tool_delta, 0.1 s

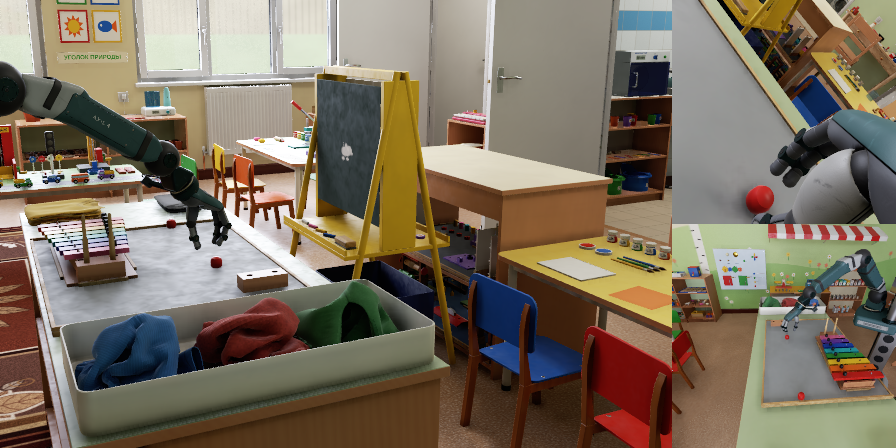R -298 458 1635, 0 100 0, 73 0 69, 36, tips 15 22 124, 24 73 125, 6 73 125. Base. Camera 534, 0 25 97, 100 0 0

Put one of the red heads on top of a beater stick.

R492517507499500501501t500498500i500500501m500499500 B500500500
